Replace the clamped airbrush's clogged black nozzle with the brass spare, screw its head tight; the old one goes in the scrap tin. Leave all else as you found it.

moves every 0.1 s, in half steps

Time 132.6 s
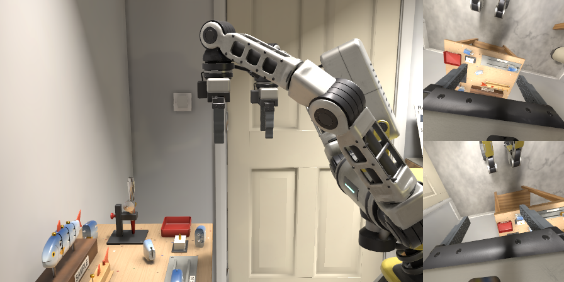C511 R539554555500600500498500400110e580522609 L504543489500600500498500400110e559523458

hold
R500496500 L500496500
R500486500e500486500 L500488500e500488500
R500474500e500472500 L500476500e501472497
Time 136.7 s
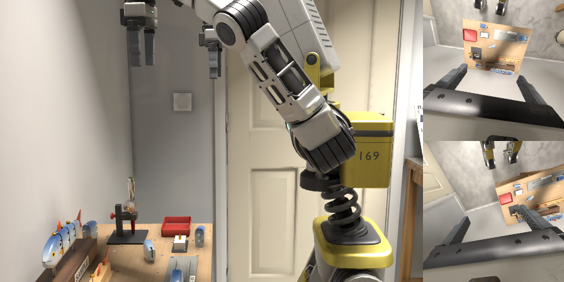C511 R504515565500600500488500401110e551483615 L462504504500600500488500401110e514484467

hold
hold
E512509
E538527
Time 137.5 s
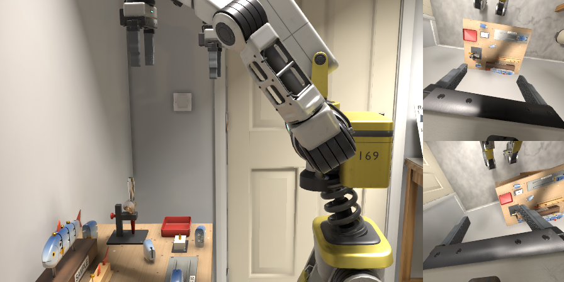C511 R504514565500600500488500401110e550483615 L462504504500600500488500401110e514484467

hold
hold
hold
hold
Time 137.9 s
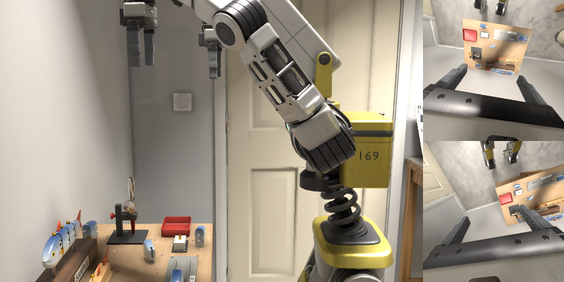C511 R504514565500600500488500401110e550483615 L462504504500600500488500401110e514484467

hold
hold
R495508505500500500496 L497510506500500500496
R485520510500500500486 L494522515500502500486
R470538520 L487542526500504500500
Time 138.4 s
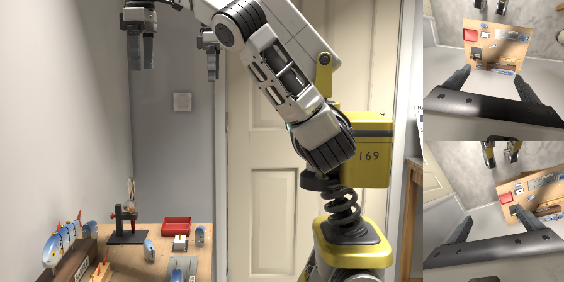C511 R502517567500600500488500401096e550484616 L461507506500600500487500401096e513484467

R459554529500500500485 L481558539500506500486
R450568536e479526523 L476574549500508500500
R443576541500500500486e476528521 L475584556500508500486
R441578542e472530522 L473586556500508500500
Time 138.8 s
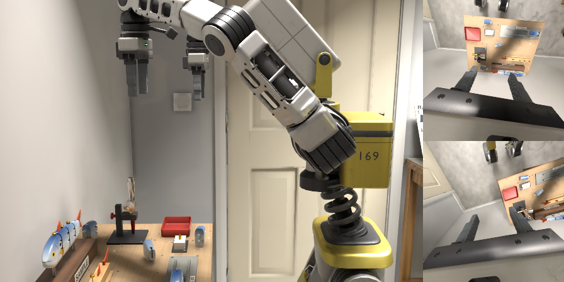C511 R491532575500600500488500401067e545489621 L456524516500600500482500402068e508488470

R441578542500500500486e470532520 L473586556500508500486
R441580542e470534518 L473588556502508500500
R441580542500500502485e469534514 L473588556502508500486
R441578542e467536512 L473586556500508502500e462554535
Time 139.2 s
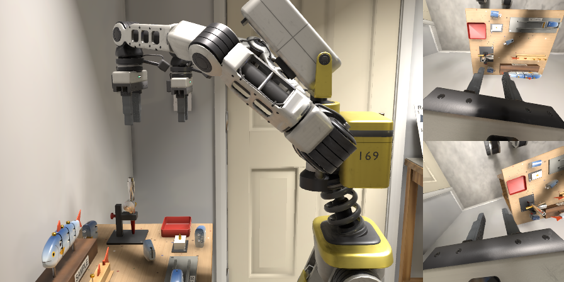C511 R478550584500600500488500401038e538497625 L450543528500600500476500403040e501496477

R443576541500500502490e462550517 L474586554500508502492
R448572539500500500500 L477590545500508500500
R456562532500500500496 L482590536500506500500
R468542522 L491584521
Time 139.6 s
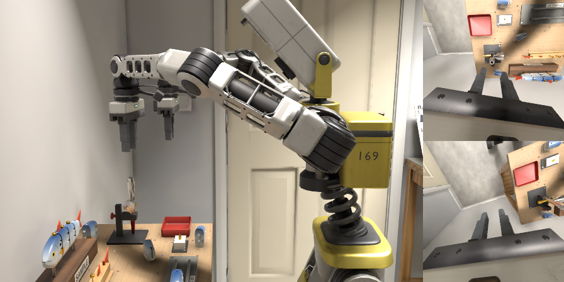C511 R467564591501600500488500401024e530506627 L445562538500600500471500404032e495508485

R479524513 L495576509500502502500
R491510505 L498556502
L500534500502502500497
L500514500502502500497
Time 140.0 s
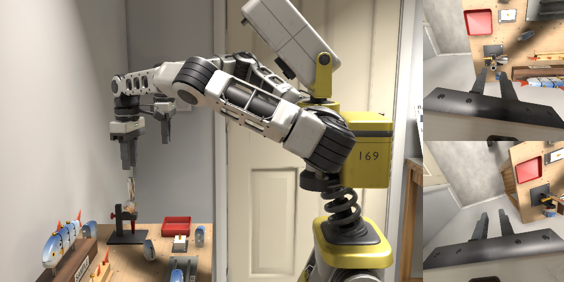C511 R465566593500600500488500401024e529508627 L445573538500600500469500405029e492512484

hold
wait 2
L502500500
hold
L500500500
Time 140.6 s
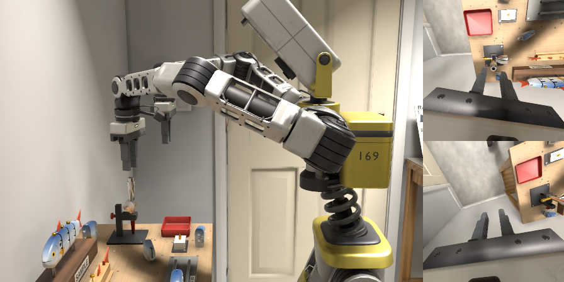C511 R465566593500600500488500401024e529508627 L445573538500600500469500405029e492512484

hold
hold
L500504500500502500500
L500508500500506500500
L500512500500512500500
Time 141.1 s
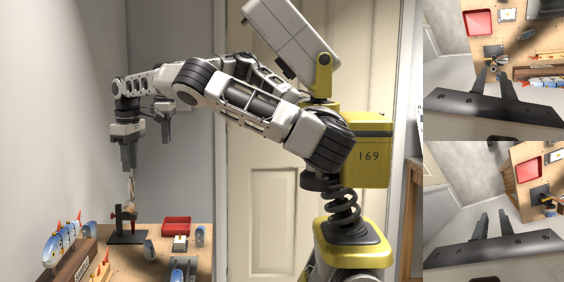C511 R465566593500600500488500401024e529508627 L445574538500600500466500406029e492513484

L500514500500518500500
L500518500500520500500
L500520500500518500500
L500522500500516500500
